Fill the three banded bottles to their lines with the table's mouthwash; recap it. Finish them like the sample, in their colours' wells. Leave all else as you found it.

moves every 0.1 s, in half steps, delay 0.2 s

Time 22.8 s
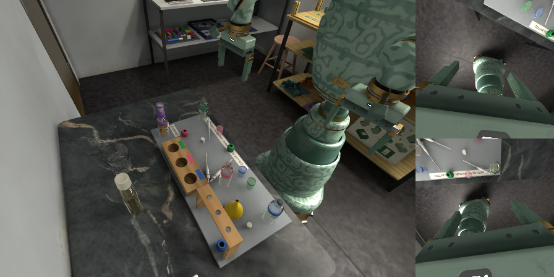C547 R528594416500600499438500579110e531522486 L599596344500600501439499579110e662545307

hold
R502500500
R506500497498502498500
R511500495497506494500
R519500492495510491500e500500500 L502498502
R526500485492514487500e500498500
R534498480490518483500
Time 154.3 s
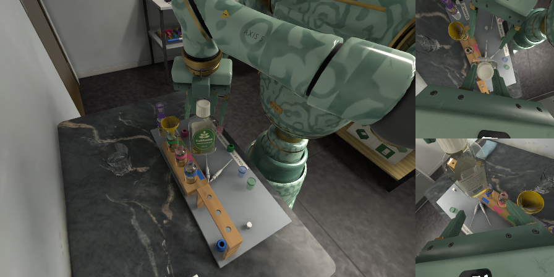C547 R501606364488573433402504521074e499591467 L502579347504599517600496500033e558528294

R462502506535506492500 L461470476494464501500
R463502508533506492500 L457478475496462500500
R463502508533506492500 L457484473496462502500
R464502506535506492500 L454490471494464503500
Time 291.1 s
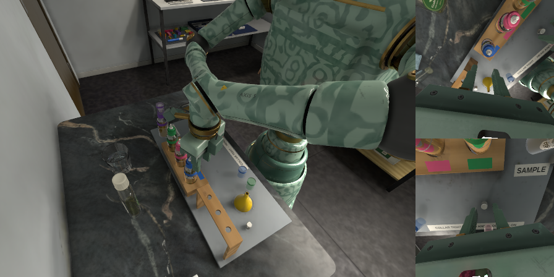C547 R504642383499600499437500578034e497589455 L509616329500600500557500582034e565533286

L587514434500478498500
L585520436500478498500
L580534439500478498500
L567552450500478498500
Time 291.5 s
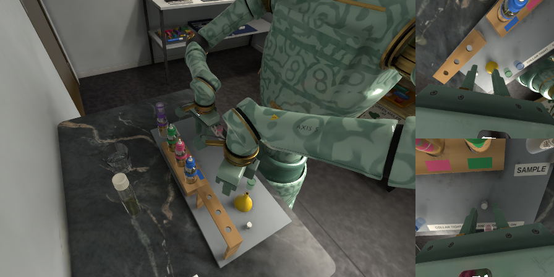C547 R504642383499600499437500578034e497589455 L527619314500600501542499591034e584534275

L543578469500478498500
L522590485500480500500e498542500
L507580495500484500500e485538506
L502554498498488500500
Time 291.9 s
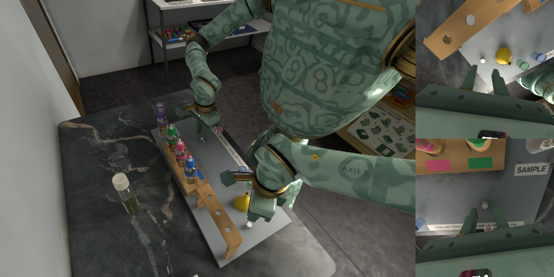C547 R504642383499600499437500578034e497590455 L539633305500600501527499596034e592542272

L500524500
hold
hold
hold
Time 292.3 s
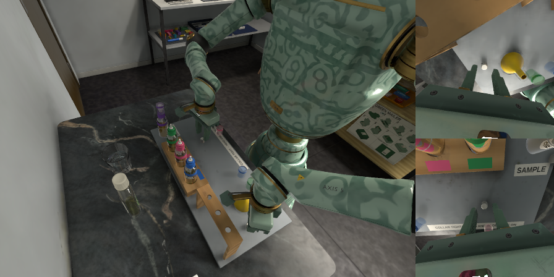C547 R504642383499600499437500578034e497589455 L539642305500600501520499598034e590546273

hold
hold
hold
hold
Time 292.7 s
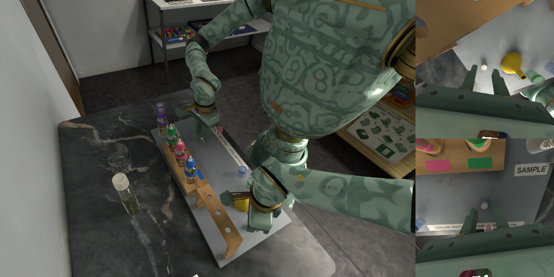C547 R504642383499600499437500578034e497589455 L539642305500600501520499598034e590546273

hold
hold
hold
hold
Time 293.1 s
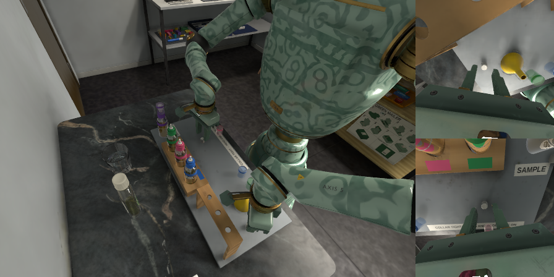C547 R504642383499600499437500578034e497589455 L539642305500600501520499598034e590546273

hold
hold
hold
hold
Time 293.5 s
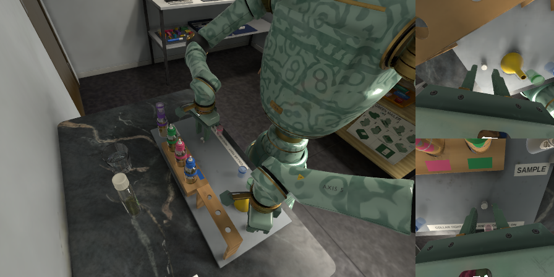C547 R504642383499600499437500578034e497589455 L539642305500600501520499598034e590546273

hold
hold
hold
hold
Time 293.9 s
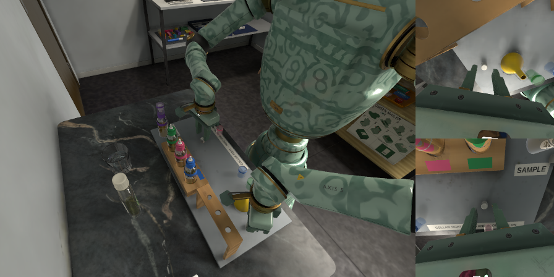C547 R504642383499600499437500578034e497589455 L539642305500600501520499598034e590546273

hold
hold
hold
hold
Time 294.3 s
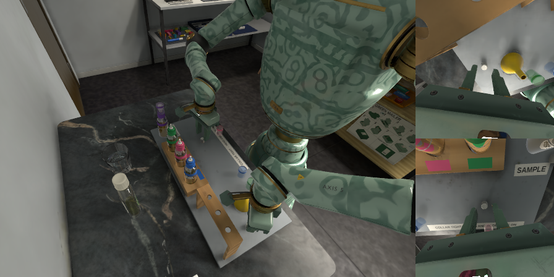C547 R504642383499600499437500578034e497589455 L539642305500600501520499598034e590546273

hold
hold
hold
R502516502500502498500
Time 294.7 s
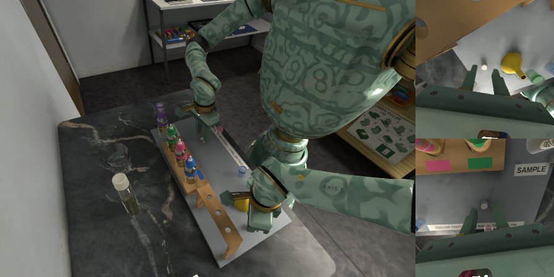C547 R504642383499600499437500578034e497589455 L539642305500600501520499598034e590546273

R502532502
R502532500
R502522500
R502514500
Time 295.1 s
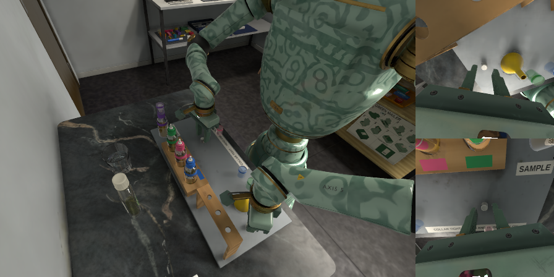C547 R504646383500600499438500578034e499592455 L539642305500600501520499598034e590546273

R500508500
hold
hold
R500498502500500500473
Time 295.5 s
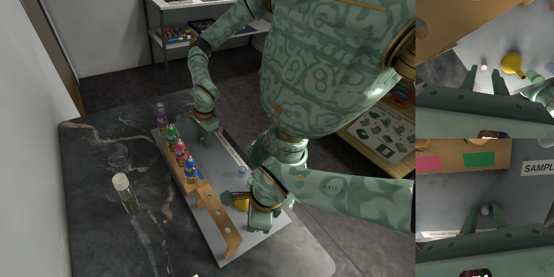C547 R504649383500600499438500578034e500593455 L539642305500600501520499598034e590546273

hold
R500500500
hold
R502496500
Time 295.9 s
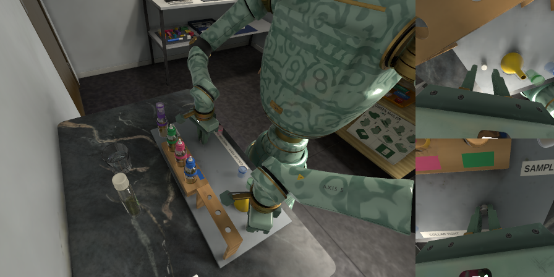C547 R504649383500600499438500578014e500593455 L539642305500600501520499598034e590546273

R502472500
R500444498
R495420493
R490406483
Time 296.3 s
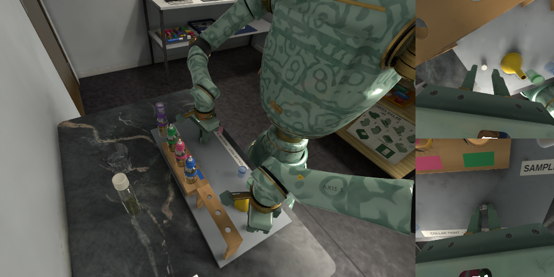C547 R504645383500600499438501578014e497590455 L539642305500600501520499598034e590546273

R482404468e463446458
R474410453e470446445
R465426438e479450436
R457442426e490456429
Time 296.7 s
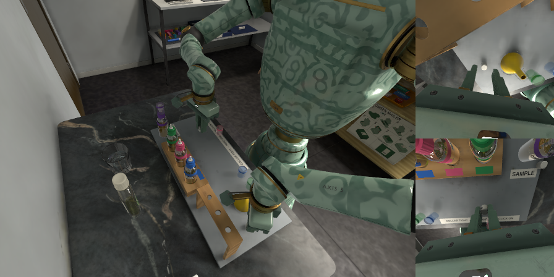C547 R501626378500600499438501578014e490579447 L539642305500600500520499598034e590546273

R454456419e501466423
R454464419e509472422
R462472430e513478434
R472482449e512484450
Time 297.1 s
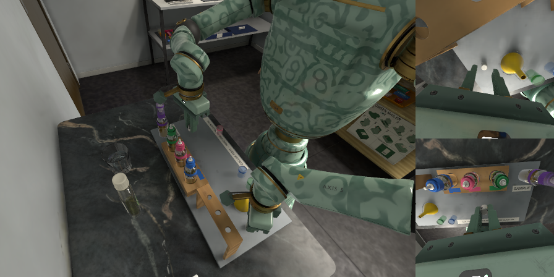C547 R492614362501600500438501578014e489570431 L539642305500600500520500598034e590546273

R485490474e507492473
hold
R498500500
hold
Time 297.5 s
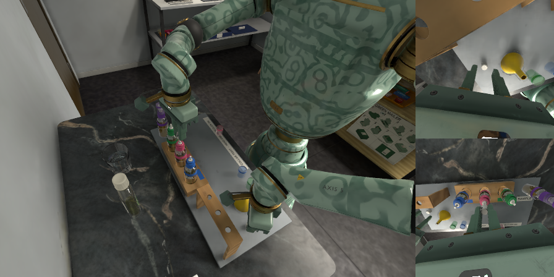C547 R487610352500600500438501578014e491568424 L539642305500600501520499598034e590546273

hold
hold
hold
hold
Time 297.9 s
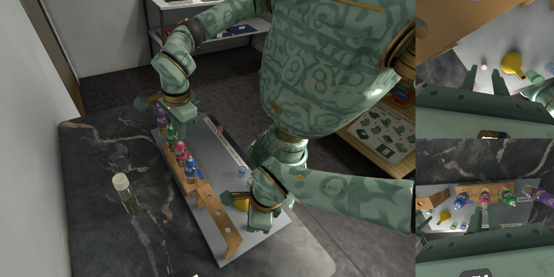C547 R487610352500600499438501578014e491568424 L539642305500600501520499598034e590546273

hold
hold
hold
hold
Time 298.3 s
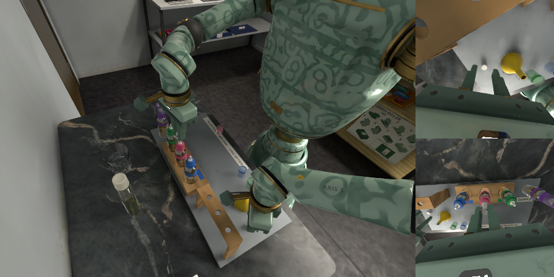C547 R487610352500600499438501578014e491568424 L539642305500600501520499598034e590546273

hold
hold
hold
hold
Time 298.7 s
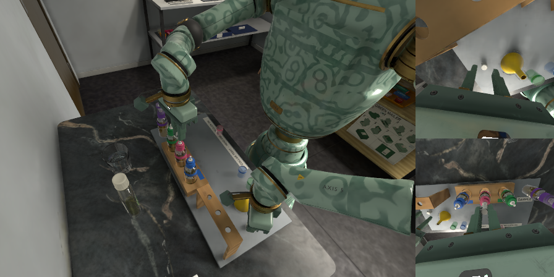C547 R487610352500600499438501578014e491568424 L539642305500600501520499598034e590546273

hold
hold
hold
R502508502
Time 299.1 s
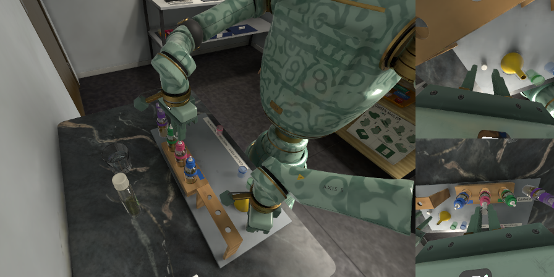C547 R487610352500600499438501578014e491568424 L539642305500600501520499598034e590546273

R504516504500500502500
R502520504
R502518502
R502510502
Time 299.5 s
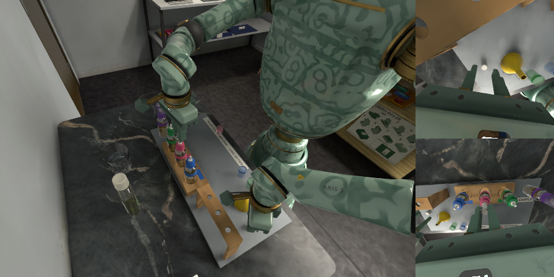C547 R487613353499600499438500578014e491570424 L539642305500600501520499598034e590546273

hold
hold
R500502500
hold
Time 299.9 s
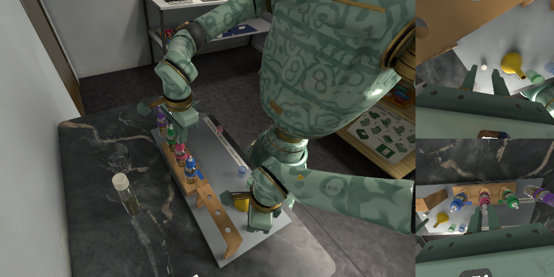C547 R487615353499600499438500578014e492571425 L539642305500600501520499598034e590546273

hold
hold
hold
R500508502
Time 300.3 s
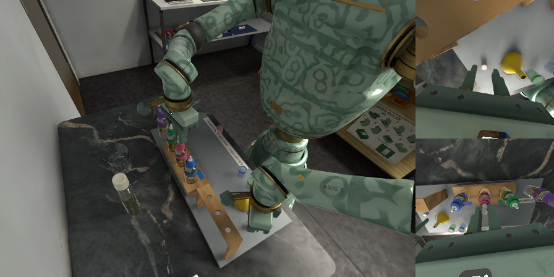C547 R487615353499600499438500578014e492571424 L539642305500600501520499598034e590546273

R500516502
R500524502
R500528502
R500536502
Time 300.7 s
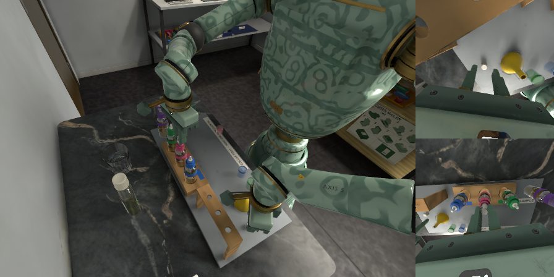C547 R487615353499600499438500578014e492571425 L539642305500600500520500598034e590546273

R500538502
hold
R500522502
R500508504
